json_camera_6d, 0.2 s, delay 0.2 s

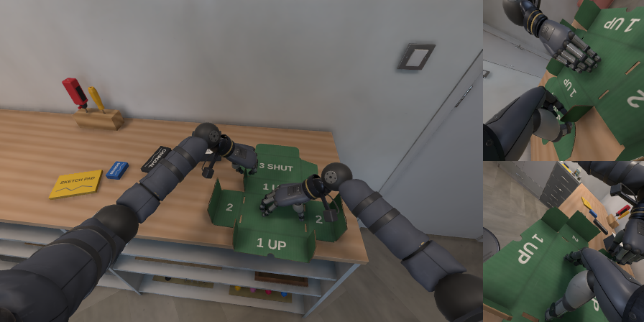R 130 172 689, -3 70 72, -99 -13 9, 96, tips 15 -13 122, 21 104 125, 4 109 125, -13 107 121, -28 104 102. L 16 38 765, 5 43 90, -99 -11 11, 7, tips 15 -31 124, 16 -62 125, 6 -43 74, -10 -40 66, -21 -39 60. Base. Camera 622, 0 -71 -70
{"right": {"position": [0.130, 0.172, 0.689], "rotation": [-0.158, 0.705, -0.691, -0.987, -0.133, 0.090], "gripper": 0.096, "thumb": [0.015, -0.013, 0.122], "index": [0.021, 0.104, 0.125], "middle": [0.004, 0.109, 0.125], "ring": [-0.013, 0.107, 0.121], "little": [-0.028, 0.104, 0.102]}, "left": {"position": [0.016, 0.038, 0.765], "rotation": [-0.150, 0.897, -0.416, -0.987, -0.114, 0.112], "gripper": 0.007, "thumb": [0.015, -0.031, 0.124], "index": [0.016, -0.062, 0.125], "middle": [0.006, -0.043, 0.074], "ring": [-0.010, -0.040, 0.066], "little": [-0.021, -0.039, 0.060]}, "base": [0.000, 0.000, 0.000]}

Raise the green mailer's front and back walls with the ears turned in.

{"right": {"position": [0.131, 0.182, 0.696], "rotation": [-0.157, 0.695, -0.702, -0.987, -0.118, 0.105], "gripper": 0.091, "thumb": [0.016, -0.008, 0.124], "index": [0.021, 0.106, 0.125], "middle": [0.004, 0.104, 0.127], "ring": [-0.013, 0.107, 0.121], "little": [-0.028, 0.104, 0.103]}, "left": {"position": [0.015, 0.039, 0.768], "rotation": [-0.150, 0.897, -0.417, -0.987, -0.113, 0.112], "gripper": 0.001, "thumb": [0.015, -0.037, 0.124], "index": [0.016, -0.056, 0.125], "middle": [0.006, -0.043, 0.074], "ring": [-0.010, -0.040, 0.066], "little": [-0.021, -0.039, 0.060]}, "base": [0.000, 0.000, 0.000]}
